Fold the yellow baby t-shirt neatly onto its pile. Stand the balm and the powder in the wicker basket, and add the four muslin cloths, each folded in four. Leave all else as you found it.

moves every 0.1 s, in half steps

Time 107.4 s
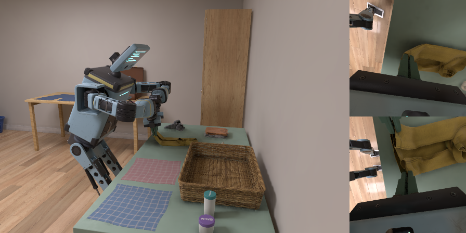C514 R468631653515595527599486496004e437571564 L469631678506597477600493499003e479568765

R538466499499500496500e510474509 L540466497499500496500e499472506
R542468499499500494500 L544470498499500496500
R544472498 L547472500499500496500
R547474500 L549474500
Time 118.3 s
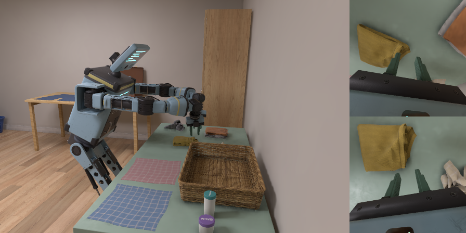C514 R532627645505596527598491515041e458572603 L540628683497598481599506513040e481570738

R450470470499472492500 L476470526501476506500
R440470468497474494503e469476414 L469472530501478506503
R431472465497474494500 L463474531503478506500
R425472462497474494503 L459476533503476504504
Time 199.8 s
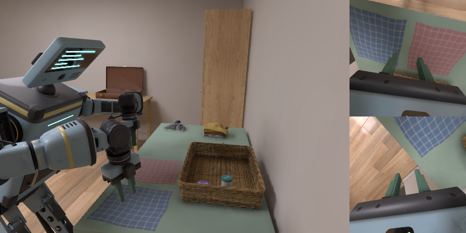C514 R463605427511599512563484576036e390559380 L448606529509599488522510597047e441577608

L458520420499502506500
L459520424499502506494
L459520426499502504500
L462522428499502504497
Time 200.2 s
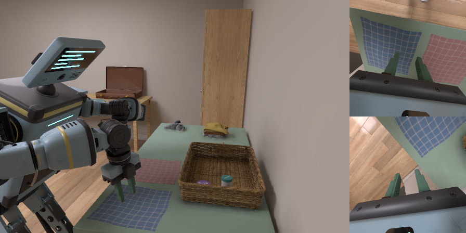C514 R463605427511599512563484576036e390559380 L440611512505599488523511597041e447579591

L464524428499502506500
L466524429499502506497
L471524432499500504500
L471524434499500504497
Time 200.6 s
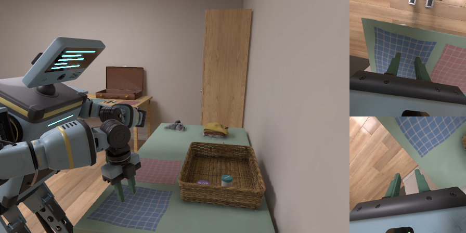C514 R463605427511599512563484576036e390559380 L433616497501599488523512596035e448583575

L473524436497502505500
R500502502500498500500 L475524435499502504500
R505510507496490499500 L478526437502500502500
R512522512491482496497 L478526437504500499500e489500431
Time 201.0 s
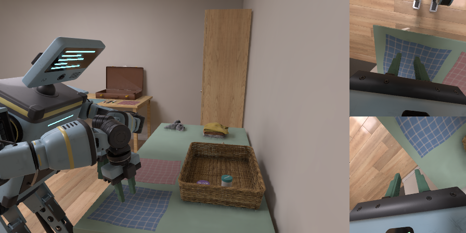C514 R463606427511599511560484578036e391559381 L427621483498599488524512596032e447586561

R521538524489478496500 L479528435506500499500
R527552536489476496500 L481530432506500499500
R533566543489476496500 L479534435508500498500
R535572544489478494500 L482534438506500499500
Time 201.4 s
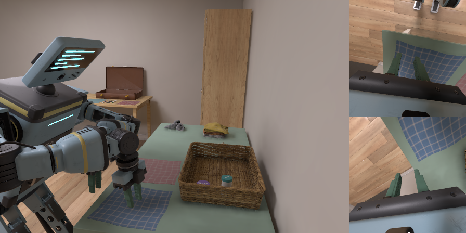C514 R469617434513599505546489588033e398563386 L423628469498600493524507597032e443586545

R535576544487478494500 L484534446506500499500
R532574541489476494500 L487534456506500497500
R524566530489476496500 L490534469507500497500
R516560517489478496500 L494536481506500499500
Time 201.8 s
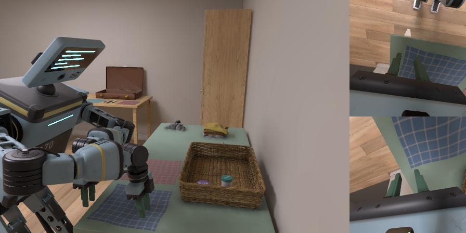C514 R475632442515599499530496595033e406569395 L420635459500600499524501597032e437588534

R508554509 L498538490
R503546504498496498500e505514507 L499540496
R500538500 L500538500e496512501
R500530500 L500534502
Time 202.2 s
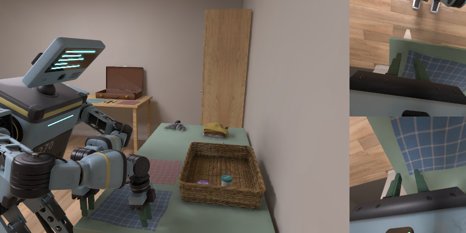C514 R476643444517599497524499597033e408573397 L420644458500600500524500597032e435591533

R500524500 L500526500
R500522500 L500520500
R500512500 L500512500
R500508500 L500508500
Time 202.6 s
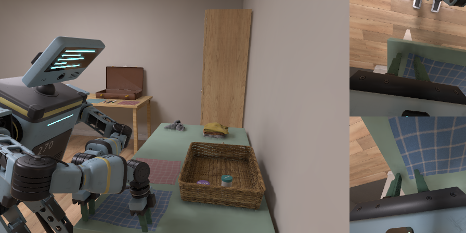C514 R476647443517599497524499597033e408575398 L420648458500600500524500597032e435593533

L500504500
hold
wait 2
R500502500 L500502500
R500506500 L500506500
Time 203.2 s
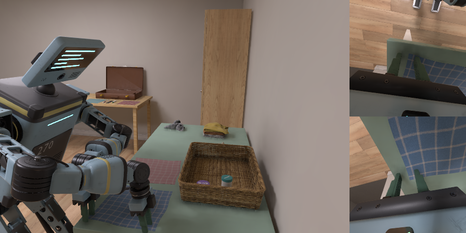C514 R476648443517598497524499597033e408575398 L420649458500600500524500597032e434594533

R500508500 L500506500
R502506500 L500506500
R502506500 L500506500
R500506500500500500491 L500506500500500500492
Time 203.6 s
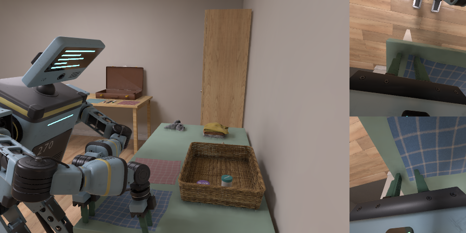C514 R477649443517598497524499597033e409576398 L420650458500600500524500597032e434594533

R500504500
L500506500
R500506498500500500500
R502506498500500500492 L500506500500500500492
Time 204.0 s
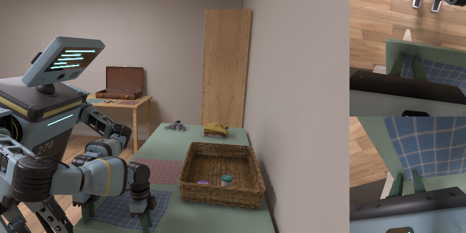C514 R477649444517598497524499597024e408576398 L420650458500600500524500597024e434594533

hold
R500508498500500500492 L500506498500500500492
hold
R500506498 L500506500500500500495
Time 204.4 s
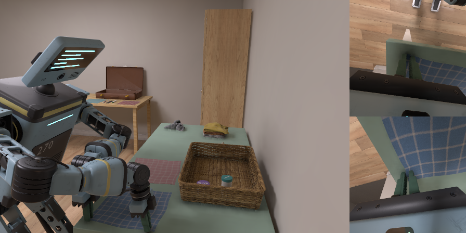C514 R477649444518598497524498597008e408576398 L420650458500600501524499597009e434594533

L500506500500500500495
R500508498
hold
hold
hold
hold
R500506498
hold
R500508498
hold
hold
hold
hold
hold
hold
R500506498
hold
R500508498
hold
hold
hold
hold
hold
hold
hold
hold
hold
hold
hold
hold
hold
L500508500
hold
L500506500
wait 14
L500508500
hold
L500506500
hold
hold
hold
hold
hold
hold
hold
hold
hold
hold
hold
hold
R500506498 L500500500498500502500
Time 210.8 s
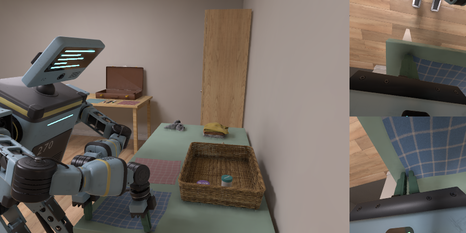C514 R477649444518598497524498597008e408576398 L420650458501600501524499597000e434594533

R500504498 L500494500
R500502498 L502490500
R500500498 L502488500500500500510
R500496500498500500495 L503490504
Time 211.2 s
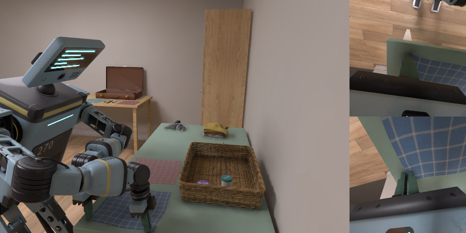C514 R477649443517598497524498597006e408576398 L420648458500600500524500597002e435594533

R500494502 L503494506500500500518
R501492504500500500500 L504496509
R500492502 L504498509500500502510
R500494500
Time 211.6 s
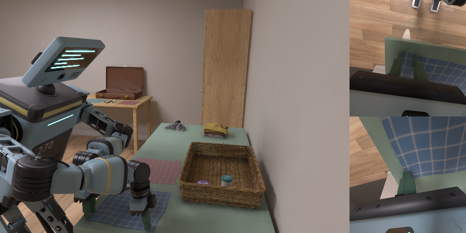C514 R477647444517598497524499597000e409575398 L421647459499600500524500597030e436593535

hold
hold
R501488504500500500510 L501488506
R502478510500500500520 L502478512500500498505
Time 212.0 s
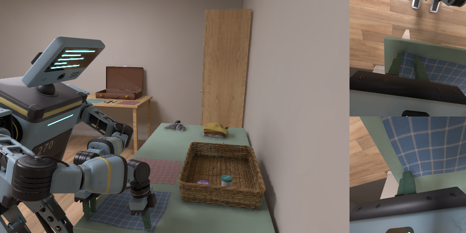C514 R477646444517598497524499597000e409575398 L421646460499600500524500597030e436593535

R503478518 L505478515
R505486524500500500527 L504486522500500500503
R505494527 L507494527
R508498533500500500525 L508498533500500500503
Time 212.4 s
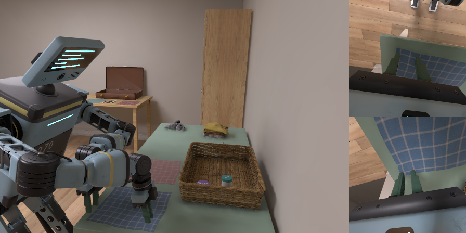C514 R478643449518598497524499597024e411573400 L422643464500600500524500597038e438592539

R510500543 L510500539
R514500552500500500507 L513500546500500500504
R516502560 L517502556
R519500568500500500507 L518502562500500500503
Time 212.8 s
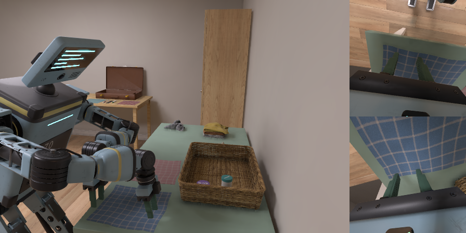C514 R480643459517598497524499597041e416574408 L425643474500600499524501597045e442593549

R521500577 L519500570e519496568
R521500575 L521500569e517492568
R511500549 L515500544
R503500518 L503500516
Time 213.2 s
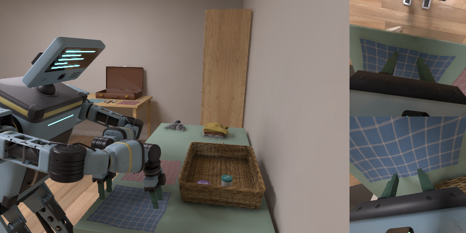C514 R484643474517599497524499597048e421575421 L429643487500600499524501597048e445592562

hold
hold
R508508498501500506500 L502512502502500500500
R514516499501500514500 L503522504
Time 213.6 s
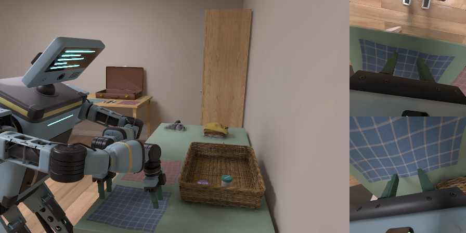C514 R485643474516599497524499597048e421575422 L428643487500600500524500597048e445593562

R513518502501500516500 L501524504
R507516503503500516500 L500520502
R500514500 L498516500
R500512500 L498512500502500502500
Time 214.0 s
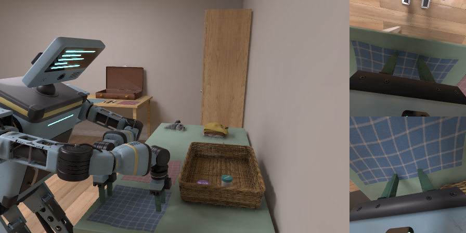C514 R486647474505600499524500597048e423578428 L429648488500600500524500597048e444595563

R500510500 L500510500
R500508500 L500508500500500500500
L500506500
R500502500
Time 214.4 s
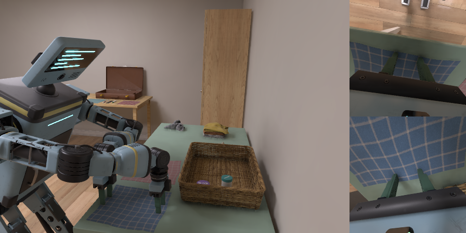C514 R486648474505600499524500597048e423579428 L428650488500600501524499597048e444596563

hold
hold
hold
R500504500 L500502500
R500506500 L500506500
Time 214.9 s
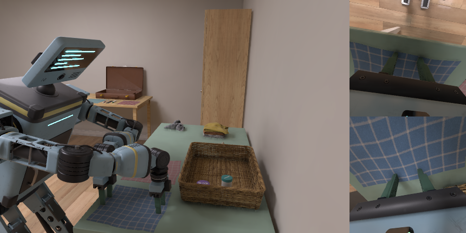C514 R486649474505600499524500597048e423579428 L428650488500600501524499597048e444596563

R500508500 L500508500
R500508500 L500508500
R500510500
hold
hold
